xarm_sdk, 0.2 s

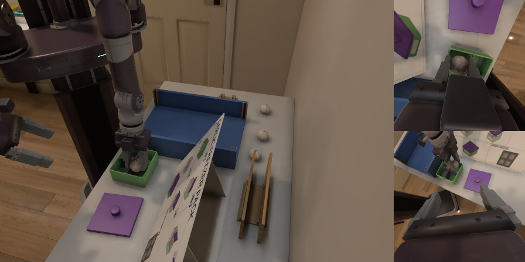R 391 -166 245, 10 67 -73, 98 -19 -4, 94. L 407 38 78, 14 -13 -98, -69 -73 0, 42. Base. Camera 1029 -83 751, -65 36 -67, 49 87 -2
right.set_servo_cartesian([391.0, -166.3, 245.1, -177.0, -42.9, 76.9])
right.set_gripper_position(850)
left.set_servo_cartesian([407.2, 38.3, 78.1, -179.9, -11.1, -43.4])
left.set_gripper_position(376)
base.move(0.0, 0.0, 0.0)

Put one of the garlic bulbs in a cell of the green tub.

right.set_servo_cartesian([391.0, -166.2, 245.0, -177.0, -42.9, 76.9])
left.set_servo_cartesian([407.4, 38.6, 72.3, -179.8, -11.1, -43.3])
left.set_gripper_position(305)
base.move(0.1, 0.2, 0.0)
